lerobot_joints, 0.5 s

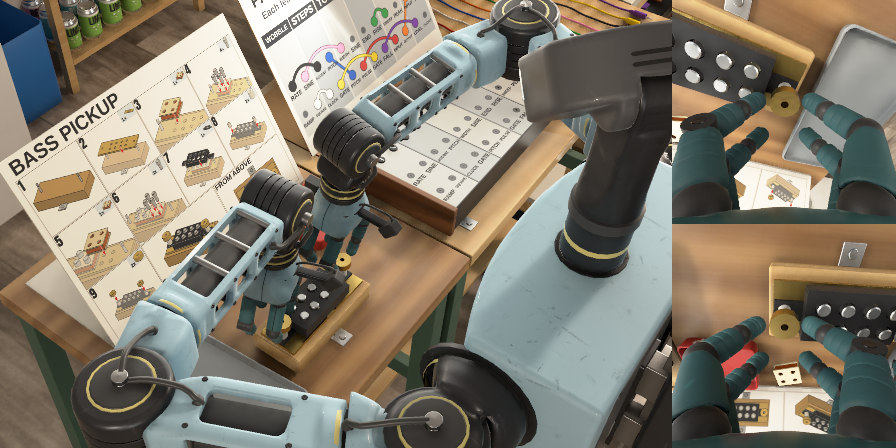R joints 89 35 -95 116 -99 84 167, 412 -76 75, 10 0 -99, -7 100 0, 30, tips 19 -23 131, 19 23 131, -19 22 131, -19 -23 131. L joints 86 32 -92 113 -99 89 -167, 410 65 74, 8 3 -100, -37 93 0, 30, tips 18 23 131, 19 -23 131, -19 -23 131, -19 23 131. Torso joints 638. Base. Camera -73 584 1016, 40 -55 -73, -80 -60 1
{"right_j1.pos": 89.1, "right_j2.pos": 35.3, "right_j3.pos": -94.7, "right_j4.pos": 115.9, "right_j5.pos": -98.8, "right_j6.pos": 84.4, "right_j7.pos": 167.0, "right_grip.pos": 27, "right_thumb_x.pos": 19.0, "right_thumb_y.pos": -23.3, "right_thumb_z.pos": 130.9, "right_index_x.pos": 18.6, "right_index_y.pos": 23.1, "right_index_z.pos": 130.9, "right_middle_x.pos": -18.6, "right_middle_y.pos": 22.5, "right_middle_z.pos": 131.0, "right_ring_x.pos": -18.6, "right_ring_y.pos": -22.7, "right_ring_z.pos": 130.6, "left_j1.pos": 86.3, "left_j2.pos": 31.5, "left_j3.pos": -91.9, "left_j4.pos": 113.1, "left_j5.pos": -99.2, "left_j6.pos": 88.6, "left_j7.pos": -166.7, "left_grip.pos": 27, "left_thumb_x.pos": 18.3, "left_thumb_y.pos": 23.3, "left_thumb_z.pos": 131.3, "left_index_x.pos": 18.6, "left_index_y.pos": -23.4, "left_index_z.pos": 131.1, "left_middle_x.pos": -18.6, "left_middle_y.pos": -22.7, "left_middle_z.pos": 130.9, "left_ring_x.pos": -18.6, "left_ring_y.pos": 22.8, "left_ring_z.pos": 130.9, "t1.pos": 638.2, "forward.pos": 0.0, "left.pos": 0.0, "turn_left.pos": 0.0}

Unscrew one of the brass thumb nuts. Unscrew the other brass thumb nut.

{"right_j1.pos": 89.1, "right_j2.pos": 35.3, "right_j3.pos": -94.7, "right_j4.pos": 115.8, "right_j5.pos": -98.7, "right_j6.pos": 84.4, "right_j7.pos": 165.9, "right_grip.pos": 6, "right_thumb_x.pos": 18.5, "right_thumb_y.pos": -17.3, "right_thumb_z.pos": 130.9, "right_index_x.pos": 18.6, "right_index_y.pos": 19.0, "right_index_z.pos": 131.1, "right_middle_x.pos": -18.6, "right_middle_y.pos": 15.8, "right_middle_z.pos": 131.0, "right_ring_x.pos": -18.6, "right_ring_y.pos": -16.0, "right_ring_z.pos": 130.6, "left_j1.pos": 86.3, "left_j2.pos": 31.6, "left_j3.pos": -91.9, "left_j4.pos": 113.0, "left_j5.pos": -99.1, "left_j6.pos": 88.8, "left_j7.pos": -165.8, "left_grip.pos": 6, "left_thumb_x.pos": 18.3, "left_thumb_y.pos": 13.0, "left_thumb_z.pos": 129.2, "left_index_x.pos": 18.6, "left_index_y.pos": -11.1, "left_index_z.pos": 128.4, "left_middle_x.pos": -18.6, "left_middle_y.pos": -10.6, "left_middle_z.pos": 128.4, "left_ring_x.pos": -18.6, "left_ring_y.pos": 11.2, "left_ring_z.pos": 128.4, "t1.pos": 638.2, "forward.pos": 0.0, "left.pos": 0.1, "turn_left.pos": 0.0}
